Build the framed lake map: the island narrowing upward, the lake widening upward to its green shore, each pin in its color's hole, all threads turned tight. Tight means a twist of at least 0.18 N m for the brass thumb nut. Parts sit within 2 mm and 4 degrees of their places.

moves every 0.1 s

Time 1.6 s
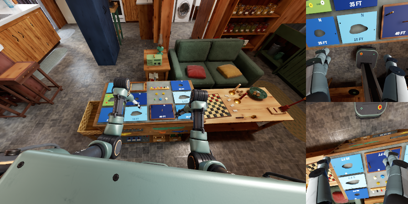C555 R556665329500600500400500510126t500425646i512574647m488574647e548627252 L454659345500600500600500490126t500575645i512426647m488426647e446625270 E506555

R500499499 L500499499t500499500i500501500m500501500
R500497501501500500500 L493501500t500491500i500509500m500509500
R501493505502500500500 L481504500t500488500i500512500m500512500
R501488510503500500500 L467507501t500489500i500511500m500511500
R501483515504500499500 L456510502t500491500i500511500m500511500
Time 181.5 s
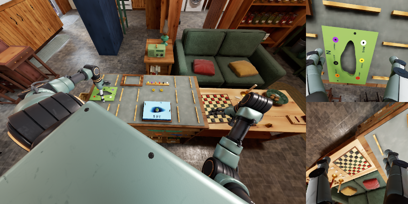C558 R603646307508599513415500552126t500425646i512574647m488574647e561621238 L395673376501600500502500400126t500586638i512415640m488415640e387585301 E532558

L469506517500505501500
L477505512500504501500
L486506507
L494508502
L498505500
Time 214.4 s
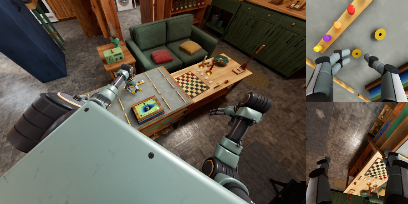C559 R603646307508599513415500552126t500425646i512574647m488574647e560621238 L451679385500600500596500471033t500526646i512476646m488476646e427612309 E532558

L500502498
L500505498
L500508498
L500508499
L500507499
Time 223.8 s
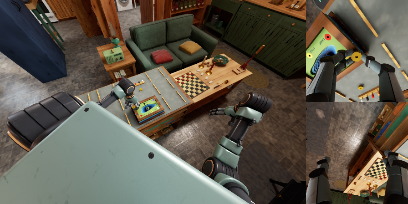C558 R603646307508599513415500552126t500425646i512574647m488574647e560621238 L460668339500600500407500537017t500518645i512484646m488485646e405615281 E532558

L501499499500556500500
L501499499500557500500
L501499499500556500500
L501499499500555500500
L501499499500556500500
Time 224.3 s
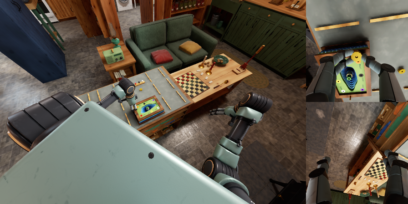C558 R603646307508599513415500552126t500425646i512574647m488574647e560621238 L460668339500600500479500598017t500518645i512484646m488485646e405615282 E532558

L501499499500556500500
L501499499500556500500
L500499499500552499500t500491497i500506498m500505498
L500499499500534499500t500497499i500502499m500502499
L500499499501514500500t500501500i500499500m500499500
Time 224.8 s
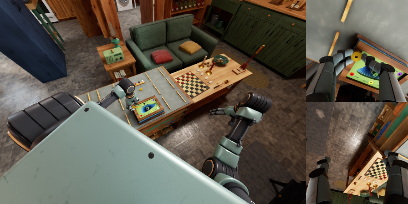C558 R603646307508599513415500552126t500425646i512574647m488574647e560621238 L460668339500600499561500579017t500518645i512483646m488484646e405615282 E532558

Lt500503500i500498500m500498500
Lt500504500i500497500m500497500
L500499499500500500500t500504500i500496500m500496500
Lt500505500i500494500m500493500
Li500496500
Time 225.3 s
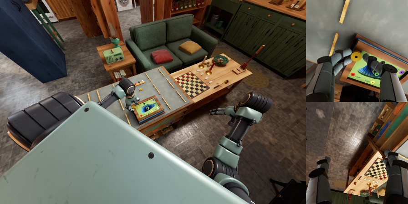C558 R603646307508599513415500552126t500425646i512574647m488574647e560621238 L460668339500600500563500578027t500523646i512478646m488479646e405615281 E532558

Lm500496500
hold
L500499499500496500500
L500499499500478500500
L499499499500458500500
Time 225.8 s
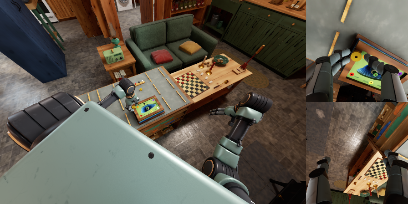C558 R603646307508599513415500552126t500425646i512574647m488574647e560621238 L460668339500600500553500585033t500525646i512476646m488476646e405615281 E532558

L499499499500447500500
L499499499500444500500
L500499498500443500500
L500499498500442500500
L500499498500444500500
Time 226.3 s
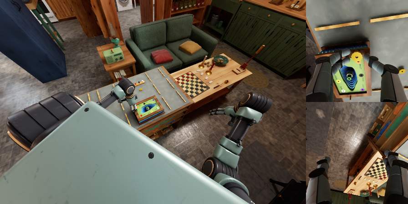C558 R603646307508599513415500552126t500425646i512574647m488574647e560621238 L460668339500600500461500592033t500525646i512476646m488476646e405615281 E532558

L500499499500443500500
L500499499500443500500
L500499498500443500500
L500499498500443500500
L500499498500443500500
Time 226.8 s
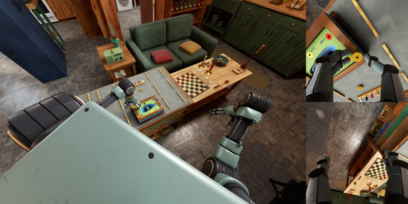C558 R603646307508599513415500552126t500425646i512574647m488574647e560621238 L460668338500600500401500516033t500525646i512476646m488476646e405615281 E532558

L500499499500444500500
L500499499500444500500
L500499499500444500500
L500499499500443500500
L500499499500443500500
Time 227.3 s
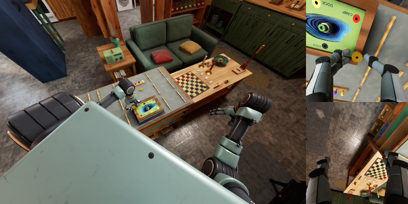C558 R603646307508599513415500552126t500425646i512574647m488574647e560621238 L460668338500600500432500427033t500525646i512476646m488476646e405615281 E532558

L500499499500442500500
L500499499500442500500
L500499499500443500500
L500499499500444500500
L500498499500444500500
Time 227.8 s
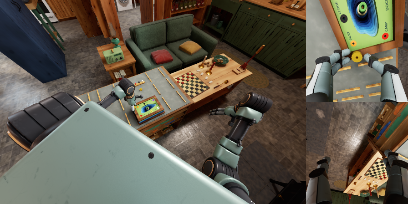C558 R603646307508599513415500552126t500425646i512574647m488574647e560621238 L460668339500600500525500403033t500525646i512476646m488476646e405615281 E532558

L500498499500442500500
L500499499500442500500
L500499499500442500500
L500499499500444500500
L500499499500443501500
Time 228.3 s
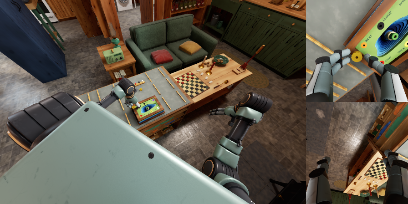C558 R603646307508599513415500552126t500425646i512574647m488574647e560621238 L460668339500600500595500469033t500525646i512476646m488476646e405615281 E532558

L500499498500446501500
L501499499500465500500
L500499499
hold
L500499499501500500500
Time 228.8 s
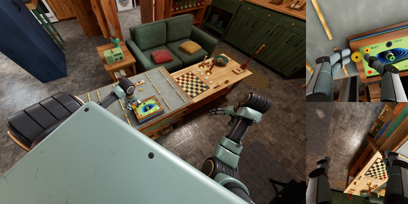C558 R603646307508599513415500552126t500425646i512574647m488574647e560621238 L460668339500600499598500519033t500525646i512476646m488476646e405615281 E532558

hold
L500499498500500500500
hold
hold
L500499499500478500500
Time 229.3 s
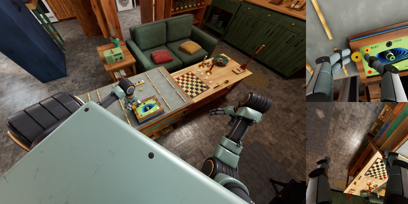C558 R603646307508599513415500552126t500425646i512574647m488574647e560621238 L460668338500600500598500521033t500525646i512476646m488476646e405615281 E532558

L500499499500459500500
L500499499500467500500
L500499499500486500500
hold
hold
Lt500496500i500504500m500504500
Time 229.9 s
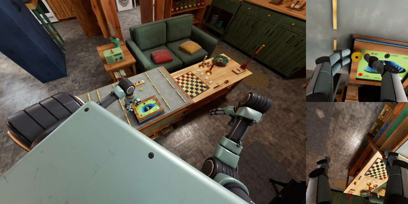C558 R603646307508599513415500552126t500425646i512574647m488574647e560621238 L460668338500600500583500556033t500525646i512476646m488476646e405615281 E532558

Lt500495500m500505500
Lt500495500i500504500
Lt500495500i500504500m500505500
Lt500495500i500504500m500505500
Lt500500499i500504500
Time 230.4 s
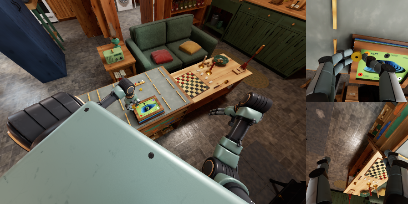C558 R603646307508599513415500552126t500425646i512574647m488574647e560621238 L460668339500600500583500556020t500519646i512482646m488483647e405615281 E532558

Lt500501500i500504500m500505500
Lt500497499i500501500m500501500
Lt500492498i500503499m500503499
Lt500487496i500505498m500505498
L500499499500503500500t500487495i500507497m500507497
L500498499500522500500t500488496i500508497m500507497
L499498499500543500500m500507497
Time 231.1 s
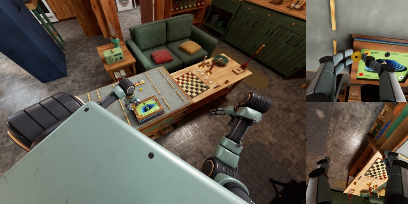C558 R603646307508599513415500552126t500425646i512574647m488574647e560621238 L460668338500600499589500546017t500518645i512483646m488485646e405615281 E532558

L499499499501554500500
L499499499501557500500
L500498499501556500500
L500498500500557500500
L500498500500557500500
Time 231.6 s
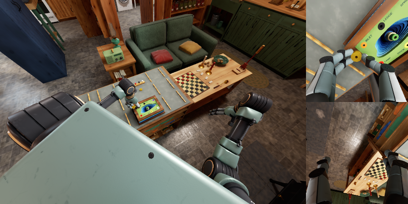C558 R603646307508599513415500552126t500425646i512574647m488574647e560621238 L460668338500600500588500453017t500518645i512483646m488485646e405615281 E532558

L500498500500558500500
L500498500501557500500
L501498500501557500500
L501498500500557500500
L501498500500557499500
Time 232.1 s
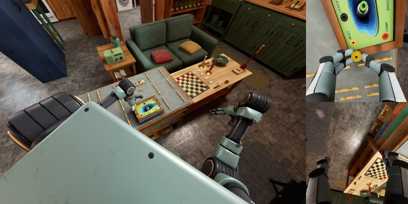C558 R603646307508599513415500552126t500425646i512574647m488574647e560621238 L460668338499600500508500400017t500518645i512483646m488485646e406616281 E532558

L501498500500557499500
L502498500500557499500
L502498500500556500500
L502498499500558500500
L502498499501558499500
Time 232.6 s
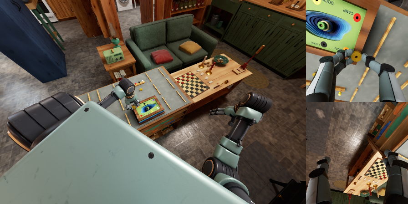C558 R603646307508599513415500552126t500425646i512574647m488574647e560621238 L460668339499600500421499439017t500518646i512483646m488485646e405615281 E532558

L502498499500558499500
L502498498500558499500
L502498498500556500500
L502498498500557500500
L502498498500557500500
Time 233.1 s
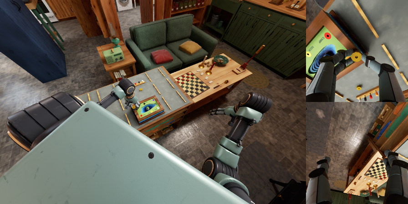C559 R603646307508599513415500552126t500425646i512574647m488574647e560621238 L460668339500600500406500534017t500518646i512484646m488485646e405615281 E532558

L502498498500556499500
L501498497500558499500
L501498497500558500500
L501498497500557500500
L501498497500557500500
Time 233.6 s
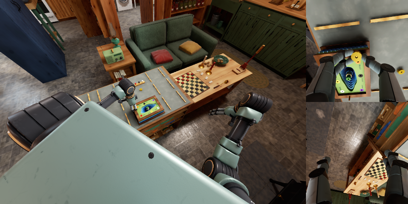C559 R603646307508599513415500552126t500425646i512574647m488574647e560621238 L460668339500600500478500598017t500518646i512484646m488485646e405615281 E532558

L500498497500556500500
L500498498500557500500
L500498498500553500500t500491497i500506498m500505499
L500498498500535500500t500497499i500502499m500502499
L500498498500514500500t500501500i500499500m500499500
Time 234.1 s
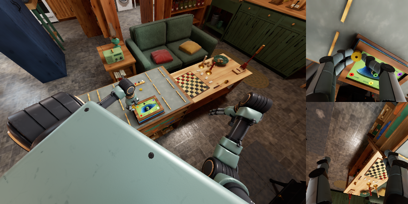C558 R603646307508599513415500552126t500425646i512574647m488574647e560621238 L460668339500600500561500579017t500518646i512483646m488484646e405615281 E532558

Lt500502500i500498500m500498500
Lt500503500i500497500m500497500
Lt500504500i500496500m500496500
L500499499t500506499i500495500m500494500
Lt500504499m500494500
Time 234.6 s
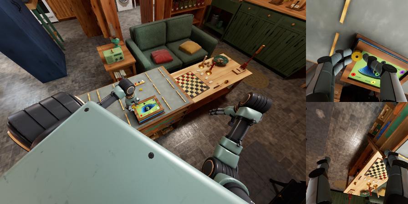C558 R603646307508599513415500552126t500425646i512574647m488574647e560621238 L460668338500600500563500578027t500523646i512479646m488480646e405615281 E532558

Li500497500
hold
L500499499500496500500
L500499499500478500500
L500498499500458500500
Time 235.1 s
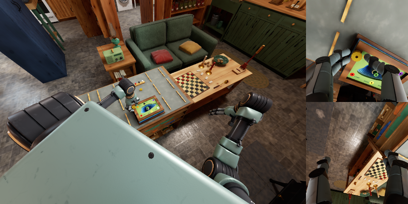C558 R603646307508599513415500552126t500425646i512574647m488574647e560621238 L460668339500600500554500584033t500526645i512476646m488476646e405615281 E532558

L500498499500445500500
L500499499500443500500
L500499498500443500500
L500499498500443500500
L500499499500444500500
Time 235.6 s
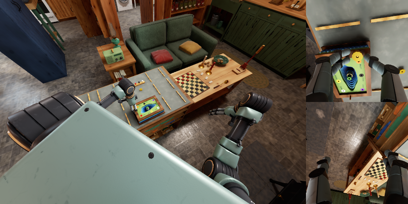C558 R603646307508599513415500552126t500425646i512574647m488574647e560621238 L460668338500600500460500592033t500526645i512476646m488476646e405615281 E532558

L500499499500444500500
L500499499500444500500
L500499499500444500500
L500499499500443500500
L500499499500444500500
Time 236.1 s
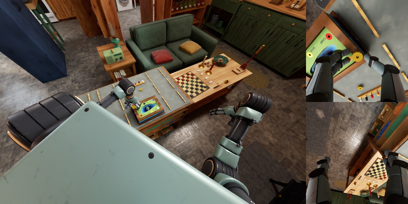C558 R603646307508599513415500552126t500425646i512574647m488574647e560621238 L460668339500600500401500516033t500526645i512476646m488476646e405615281 E532558

L500499499500444500500
L500499499500443500500
L500499499500443500500
L500499499500442500500
L500499499500442500500
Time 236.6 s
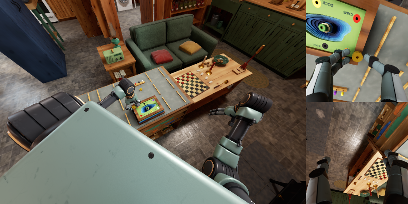C558 R603646307508599513415500552126t500425646i512574647m488574647e560621238 L460668339500600500432500427033t500526645i512476646m488476646e405615281 E532558

L500498498500443500500
L500498498500444500500
L500499499500444500500
L500499499500444500500
L500499499500443500500
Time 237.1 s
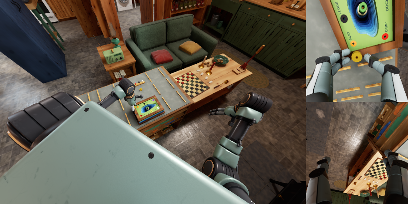C558 R603646307508599513415500552126t500425646i512574647m488574647e560621238 L460668338500600500526500403033t500526645i512476646m488476646e405615281 E532558

L500499499500444500500
L500499499500443500500
L500499499500443500500
L500499499500446500500
L500499499500465501500
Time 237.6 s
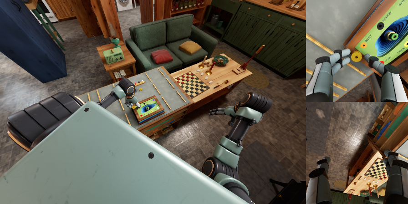C558 R603646307508599513415500552126t500425646i512574647m488574647e560621238 L460668339500600500595500468033t500526645i512476646m488476646e405615281 E532558

hold
hold
hold
L500499499501478500500
L500499499501455500500
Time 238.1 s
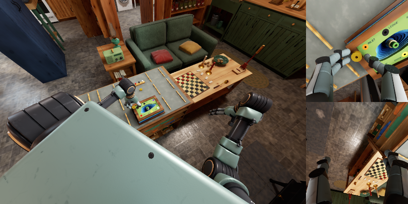C558 R603646307508599513415500552126t500425646i512574647m488574647e560621238 L460668339500600500599500489033t500526645i512476646m488476646e406616281 E532558

L500499499500444500500
L500499499500447500500
L500499499500465500500
L500499499500486500500
hold
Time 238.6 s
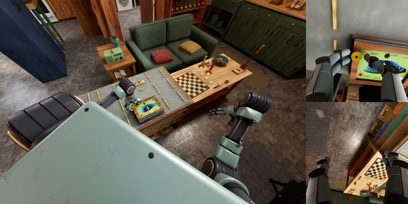C558 R603646307508599513415500552126t500425646i512574647m488574647e560621238 L460668339500600499583500555033t500526645i512476646m488476646e405615281 E532558

hold
Lt500497500i500504500m500503500
Lt500496500m500504500
Li500504500
Lt500496500i500504500m500504500
Lt500496500i500504500m500504500
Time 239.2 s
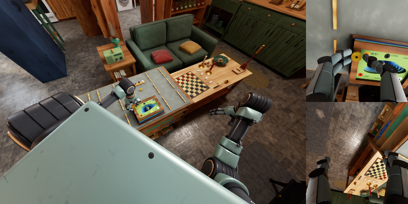C558 R603646307508599513415500552126t500425646i512574647m488574647e560621238 L460668339500600499583500555025t500522645i512480646m488480646e405615281 E532558

Li500504500m500504500
Lt500496500i500504500m500504500
Lt500501500i500499500m500504500
Lm500504500
Lt500497499i500503499m500501499
Lt500493498i500506498m500504498
hold
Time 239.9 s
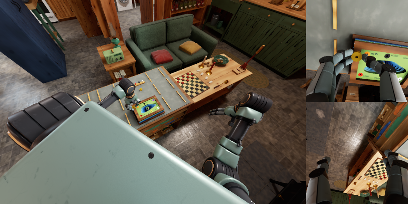C558 R603646307508599513415500552126t500425646i512574647m488574647e560621238 L460668339500600499583500555019t500519645i512483646m488484646e406615281 E532558

L500499498500503500500t500495499i500504499
L500499498500522500500t500494498i500505499
L500499499500543500500t500493498i500506499m500505499
L500499499500555500500
L500499499500556499500i500506498
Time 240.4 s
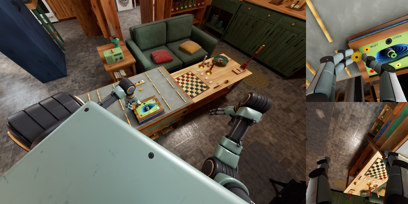C558 R603646307508599513415500552126t500425646i512574647m488574647e560621238 L460668339500600499600500500018t500519645i512483647m488484646e406616281 E532558

L500499499500556499500
L500499499500556500500
L500499499501558500500
L500499499501556500500
L500499499500556500500
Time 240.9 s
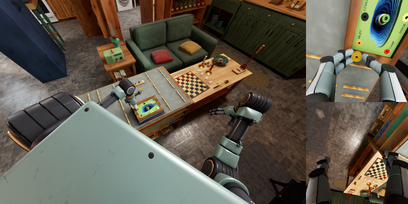C558 R603646307508599513415500552126t500425646i512574647m488574647e560621238 L460668339500600500555500416018t500519645i512484646m488484646e405615281 E532558

L500499499500557500500
L500499499500557500500
L500499499500558500500
L501499499500558500500
L501499499500557500500
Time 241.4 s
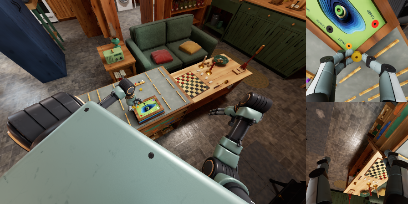C558 R603646307508599513415500552126t500425646i512574647m488574647e560621238 L460668338500600500459500409018t500519645i512484646m488484646e405615281 E532558

L501499499500558500500
L501499499500557500500t500491497i500506498m500506498
L501499499500557500500t500490496
L501499499500556500500t500489496i500507498
L501498499500557500500
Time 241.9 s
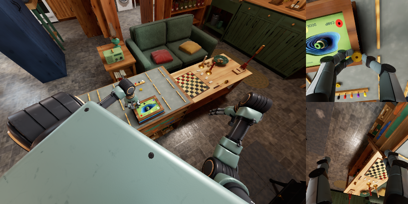C558 R603646307508599513415500552126t500425646i512574647m488574647e560621238 L460668339500600501401500484017t500519645i512485646m488485646e405615281 E532558

L501498499500557500500
L501499499500558500500
L501499499500556500500
L501498498500557500500
L501498498500556500500
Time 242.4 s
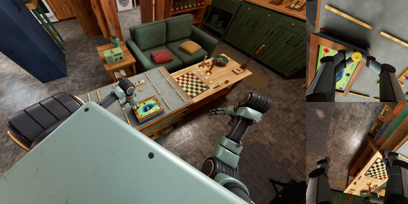C558 R603646307508599513415500552126t500425646i512574647m488574647e560621238 L460668339500600500434500575017t500519645i512485646m488485646e405615281 E532558

L501499498500558500500
L501499498500557500500
L501498498500557500500
L501498498500556500500
L501499498500558500500
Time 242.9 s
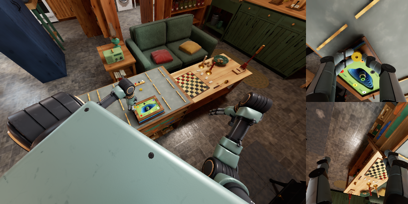C558 R603646307508599513415500552126t500425646i512574647m488574647e560621238 L460668339500600500527500596017t500519645i512484646m488485646e405615281 E532558

L501499498500553500500t500492497i500505498m500504498
L500498498500534500500t500497499i500502499m500501499
L500498498500514500500t500501500i500499500m500499500
Lt500502500i500498500m500498500
Lt500503500i500497500m500497500
Lt500504500i500496500m500496500
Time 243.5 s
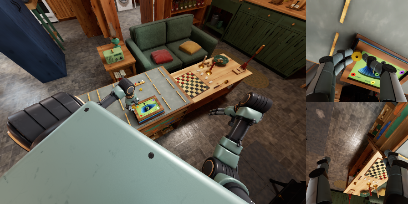C558 R603646307508599513415500552126t500425646i512574647m488574647e560621238 L460668338500600500563500578022t500521645i512482647m488483646e405615281 E532558

L500499499t500506500i500493500m500493500
Lt500503500i500495500
hold
hold
L500499499500497500500
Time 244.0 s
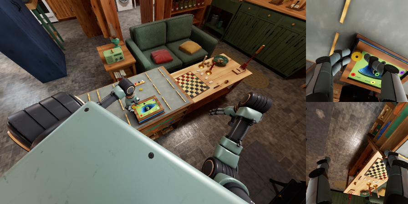C558 R603646307508599513415500552126t500425646i512574647m488574647e560621238 L460668338500600500563500578033t500526646i512476647m488476646e405615281 E532558

L500499499500478500500
L500499499500457500500
L500498499500445500500
L500498499500444501500
L500499499500443501500
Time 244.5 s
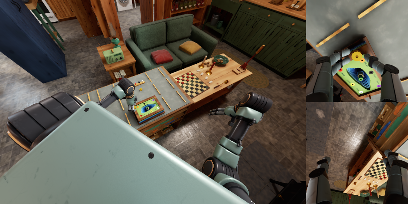C558 R603646307508599513415500552126t500425646i512574647m488574647e560621238 L460668339500600500500500600033t500526646i512476647m488476646e405615281 E532558

L500499499500443500500
L500499499500443500500
L500499499500443500500
L500499498500443500500
L500499499501444500500
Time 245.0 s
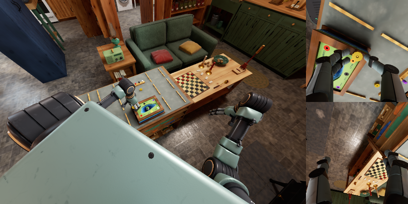C558 R603646307508599513415500552126t500425646i512574647m488574647e560621238 L460668338500600500415500553033t500526646i512476647m488476646e405615281 E532558

L500499499500443500500
L500499499500443500500
L500499499500444500500
L500499499500443500500
L500499498500444500500
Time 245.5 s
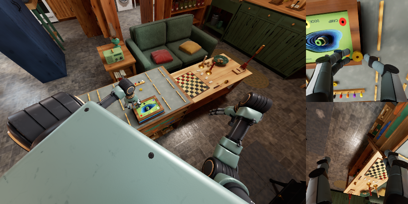C558 R603646307508599513415500552126t500425646i512574647m488574647e560621238 L460668339500600500409500458033t500526646i512476647m488476646e405615281 E532558

L500499499500444500500
L500499499500442500500
L500498499500442500500
L500498499500442500500
L500499499500442500500
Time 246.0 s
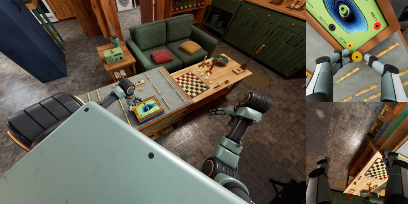C558 R603646307508599513415500552126t500425646i512574647m488574647e560621238 L460668339500600500486500401033t500526646i512476647m488476646e405615281 E532558

L500499499500443500500
L500499499500443500500
L500499499500444500500
L500499499500442500500
L500499498500442501500
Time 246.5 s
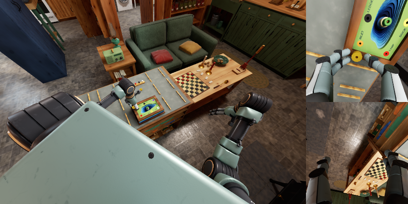C558 R603646307508599513415500552126t500425646i512574647m488574647e560621238 L460668339500600500576500435033t500526646i512476647m488476646e405615281 E532558

L500499498500447501500
L500499499500465500500
hold
L500499499
hold
